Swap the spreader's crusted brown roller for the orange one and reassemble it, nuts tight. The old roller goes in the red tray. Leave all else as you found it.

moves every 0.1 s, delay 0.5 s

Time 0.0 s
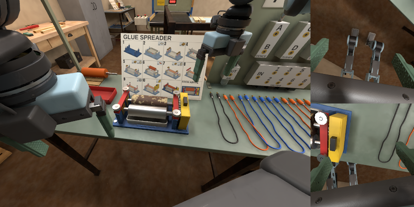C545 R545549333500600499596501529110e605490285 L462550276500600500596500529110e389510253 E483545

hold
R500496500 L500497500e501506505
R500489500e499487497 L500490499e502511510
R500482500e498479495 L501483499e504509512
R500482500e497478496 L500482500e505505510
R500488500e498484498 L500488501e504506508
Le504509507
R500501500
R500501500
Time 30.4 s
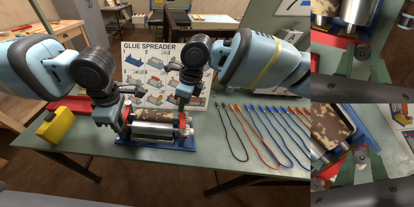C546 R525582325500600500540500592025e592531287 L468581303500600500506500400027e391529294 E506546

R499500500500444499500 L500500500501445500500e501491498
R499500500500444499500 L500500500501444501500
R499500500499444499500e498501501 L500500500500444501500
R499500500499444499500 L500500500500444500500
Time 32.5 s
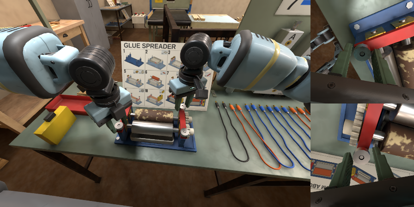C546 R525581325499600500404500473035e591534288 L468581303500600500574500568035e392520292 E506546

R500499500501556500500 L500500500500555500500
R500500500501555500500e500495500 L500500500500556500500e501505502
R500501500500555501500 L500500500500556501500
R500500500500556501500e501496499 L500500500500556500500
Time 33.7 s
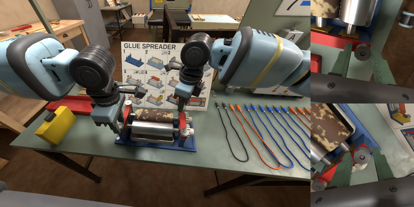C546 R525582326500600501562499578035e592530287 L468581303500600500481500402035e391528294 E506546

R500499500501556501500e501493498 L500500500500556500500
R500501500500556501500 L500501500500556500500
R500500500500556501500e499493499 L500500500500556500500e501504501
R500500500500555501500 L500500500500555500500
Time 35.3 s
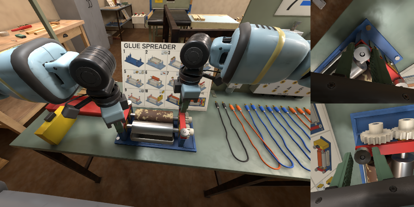C546 R525582325500600500498500400028e591523286 L468581303500600500456500590027e392536295 E506546

R500500500499446499500 L500500500501446500500
R500500500499444499500 L500500500501444500500
R500500500499445499500 L500500500500445500500e499495499
R500500500499444499500e499503501 L500500500500445500500
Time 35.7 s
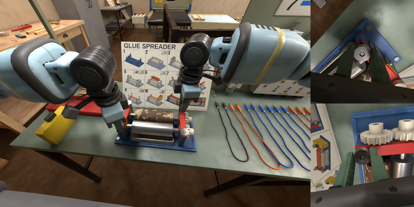C546 R525582325500600500500500400026e591524286 L468581303500600500454500589026e392536295 E506546

R500500500499444499500 L500500500500444501500
R500500500499444498500 L500500500500444501500e501493500
R500500500500444498500 L500500500500444500500
R500500500500445499500e499502501 L500500500500444500500
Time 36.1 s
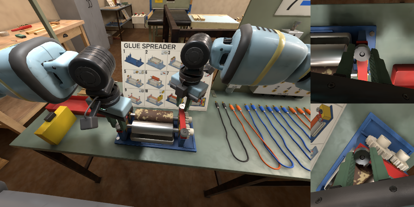C546 R525582325500600501575501433026e591526286 L468581303500600500403500525026e391534295 E506546

R500500500500444499500 L500500500500444501500
R500500500500444499500 L500500500500444501500e500492499
R500500500500444498500 L500500500500444500500
R500500500500444498500 L500500500500444500500
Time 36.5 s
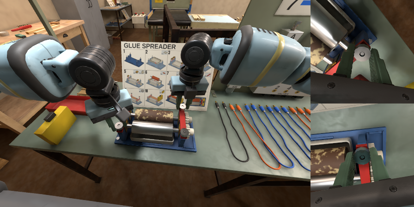C546 R525581325499600500599500511026e592528287 L468581303500600500416500445026e391531294 E506546

R500500500500444499500e500501500 L500500500500444500500e502493499
R500500500500444499500 L500500500500444500500
R500500500500444499500 L500500500500445500500
R500500500500444499500 L500500500500445500500e502493499
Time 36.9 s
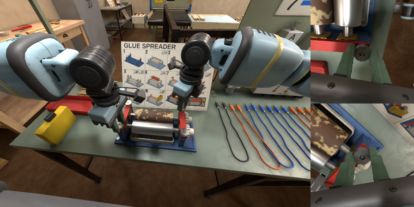C546 R525581325499600500559501581026e592530287 L468581303500600500485500401026e391529294 E506546

R500500500499444499500 L500500500500444501500
R500500500499444499500e500501500 L500500500500444500500
R500500500499445499500 L500500500500444500500e501492498
R500500500500445499500 L500500500500444500500
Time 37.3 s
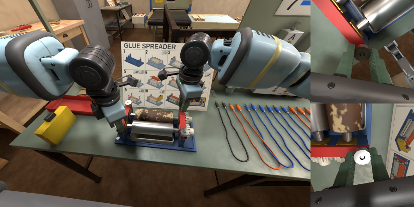C546 R525581325500600500479500598026e592531287 L468581303500600500563500423026e391526293 E506546

R500500500500444499500 L500500500500444500500
R500500500499444499500e498501501 L500500500500444501500e500490498
R500500500500444498500 L500500500500444500500
R500500500500448499510 L500500500500448500510
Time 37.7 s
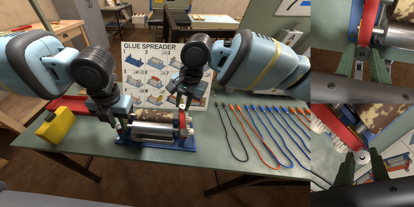C546 R525582325500600500413499550026e592533287 L468581303500600500600500495026e391524293 E506546

R499500500500467499509 L500500500500467501509
R499500500500488499500
R500500500 L500500500500498500500
hold
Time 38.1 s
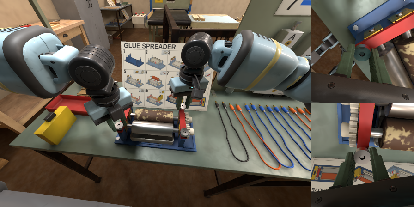C546 R525581325499600500405499469026e592535287 L468581303500600500570500571026e392520292 E506546

hold
R500500500501523500500e501495499 L500500500500524500500
R500500500501546501500 L500500500500547500500
R500500500500555501500 L500500500500555500500e499505501
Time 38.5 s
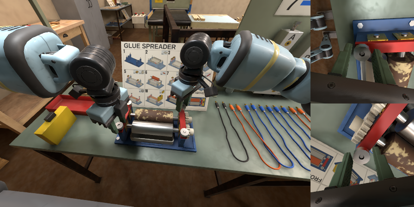C546 R525581325500600500424500434035e591535288 L468581303500600500538500593035e392519292 E506546

R500501500500556501500e500498500 L500500500500556500500
R500500501501556500500 L500499500500556500500
R500499500501556500500e501496499 L500500500500556500500
R500500500500556501500 L500501500500555500500
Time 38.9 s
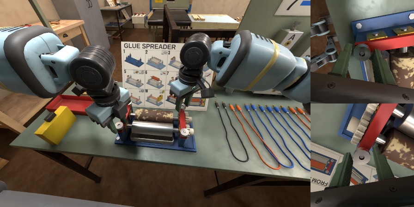C546 R525582325500600501411501454035e591535288 L468581303500600500558500581035e392519292 E506546

R500500500500556501500e501496499 L500500500500555500500e499505501
R500500500500555501500 L500500500500556500500
R500500500501556501500 L500500500500556500500
R500501500500556501500e500495499 L500500500499555500500e500505501
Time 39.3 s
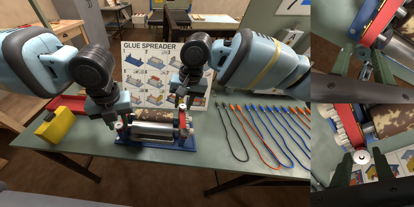C546 R525581325500600501406500535035e591533288 L468580303500600500599500511035e391522292 E506546

R500500500500555501500 L500500500500556500500
R501499500500555500500 L500500500500556500500
R500500500500556500500e500495499 L500500500500555500500
R500500500501556501500 L500500500500556500500
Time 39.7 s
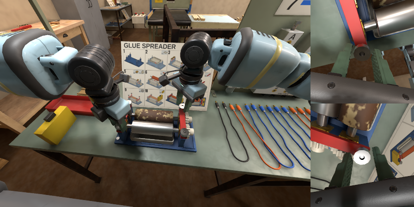C546 R525581325500600500463500593035e591532287 L468581303500600500575500434035e391525293 E506546

R500500500501556501500 L500501500500556500500
R500501500500556501500e500496500 L500501500500556500500e501504501
R500500500500556501500 L500500500500556500500
R500499500500555500500 L500499500500555500500
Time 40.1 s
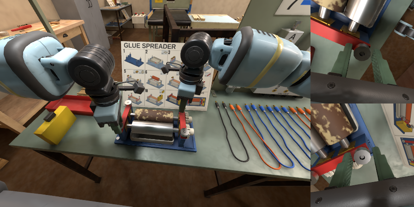C546 R525581325500600500544500590035e592531287 L468580303500600500501500400035e391528294 E506546

R500500500500555501500e499493499 L500499500500555500500e501504501
R500501500501556501500 L500500500500556500500
R500500500501556501500 L500500500500556500500
R500500500500556501500e499496499 L500501500500556500500e499504500
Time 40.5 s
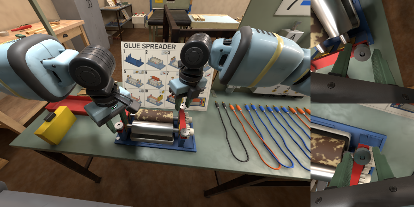C546 R525581325500600500596500527035e592529287 L468581303500600500426500432035e391530294 E506546

R500499500500556501500 L500501500500556500500
R500500500501556500500e498492499 L500500500500556500500
R500500500501551500500 L500500500499552500500
R500500500500532501500 L500500500499532500500
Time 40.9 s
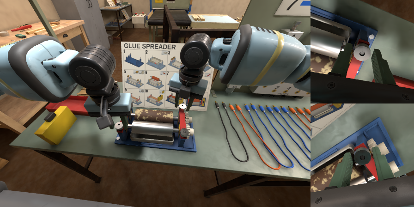C546 R525582325500600501585500447035e591526287 L468581303500600500400500509035e391533295 E506546

R500500500500512501500 L500500500500511500500
R500500500500502500500
R500500500500499500465 L500500500500500500465
R500500500
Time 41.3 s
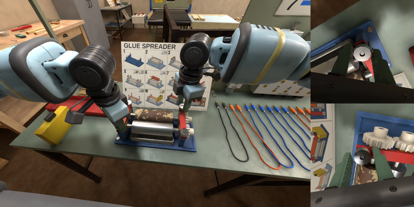C546 R525582325500600501517500401035e591524286 L468581303500600500440500580035e392535295 E506546

R500500500500500500500
hold
R500500500500496500500 L500500500500496500500
R500500500500477500500 L500500500500477500500e498496499
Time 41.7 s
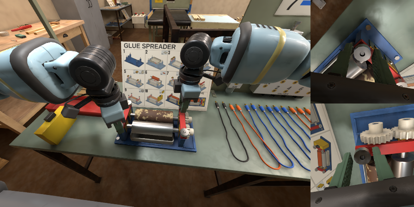C546 R525581325500600500498500400035e591523286 L468581303500600500456500590035e392536295 E506546

R500500500500456499500 L500500500500456500500
R500500500500446499500e500504501 L500500500501446500500
R500500500499444499500 L500500500501444500500
R500500500499444499500 L500500500500444500500e501492499
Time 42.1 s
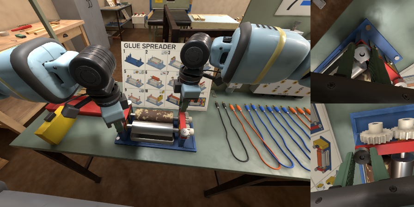C546 R525581325500600500499500400027e591523286 L468581303500600500455500590025e392536295 E506546

R500500500499444499500 L500500500500444500500
R500500500499444499500e499504502 L500500500501444500500
R500500500499445498500 L500500500501444501500
R500500500500445498500 L500500500500444501500
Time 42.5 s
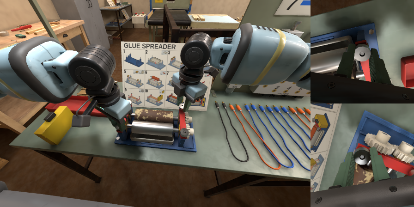C546 R525582325500600501559501419027e591525286 L468581303500600500411500545025e391534295 E506546

R500500500500444498500e499503501 L500500500500444500500e501494500
R500500500500444498500 L500500500500444500500
R500500500500444498500 L500500500500444501500e500492499
R500500500500444499500e499503501 L500500500500444501500
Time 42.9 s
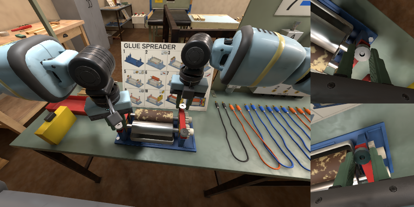C546 R525582325499600500599501490027e592528287 L468581303500600500407500464025e391532294 E506546

R500500500500444499500 L500500500500444500500
R500500500500444499500e498500501 L500500500500445500500
R500500500500444499500 L500500500500445501500
R500500500500444499500 L500500500500444501500e501491499
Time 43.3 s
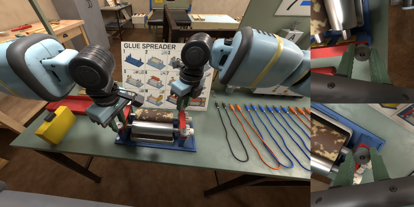C546 R525581325499600500574501567027e592530287 L468581303500600500465500406025e391530294 E506546

R500500500500444499500 L500500500500444500500
R500500500500444499500 L500500500500444500500
R499500500500444499500e499502501 L500500500500444501500e501492499
R500500500500444499500 L500500500500444500500
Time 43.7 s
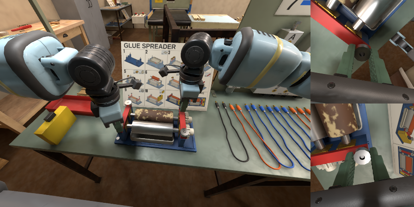C546 R525581325499600500500500600027e592531287 L468580303500600500546500411025e391527294 E506546

R500500500500444499500 L500500500500444500500
R500500500499444499500e499501501 L500500500500444501500e502491499
R500500500500444498500 L500500500500444500500
R500500500500445498500 L500500500500445500500
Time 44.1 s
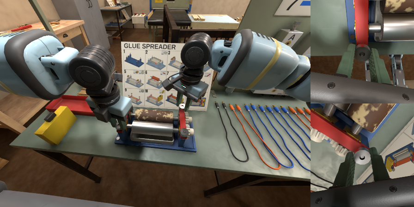C546 R525581325500600500426499567027e592533287 L468581303500600500597500475025e391525293 E506546

R500500500500448498510 L500500500500448501510e502492499
R500500500500467499508 L500500500500467500500
R500500500500488499500 L500499500500488500500
hold
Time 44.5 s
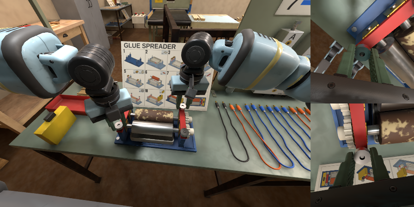C546 R525581325499600500401499489027e592534287 L468580303500600500584500555025e391521292 E506546

hold
hold
R500500500500523500500 L500500500500523500500
R500500500500547501500e500497500 L500500500500547500500
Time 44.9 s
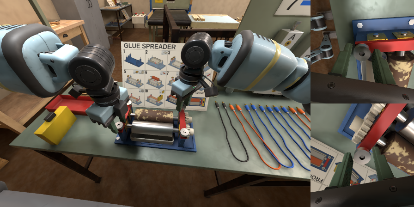C546 R525581325499600500424500435035e592535288 L468580303500600500538500593035e392518292 E506546

R500500500501556501500 L500501500500556500500e499508502
R500500500501556501500 L500500500500556500500
R500500500500555501500 L501500500500555500500e501505502
R500501500500556500500 L500501500499556500500
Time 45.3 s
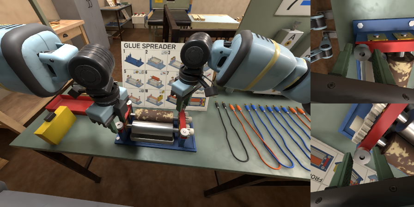C546 R525581325500600500422500437035e591535288 L468580303500600500541500591035e392518292 E506546

R500500500500556500500e499495500 L500500500499556500500
R500500500501555501500 L500500500500555500500e499505501
R500499500501556501500 L500500500500556500500
R500499500500556501500 L500500500500556500500
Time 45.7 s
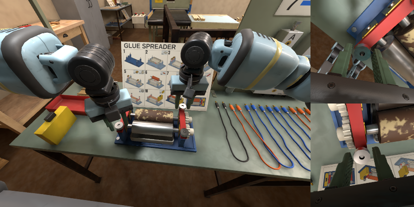C546 R525581325500600501401499515035e592534288 L468580303500600500595500532035e391521292 E506546

R500501500500556501500e499497500 L500501500500556500500e499506501
R500501500500556501500 L500500500500556500500
R500500500500556500500e500494499 L500500500500556500500
R500500500500556500500 L500500500500556500500
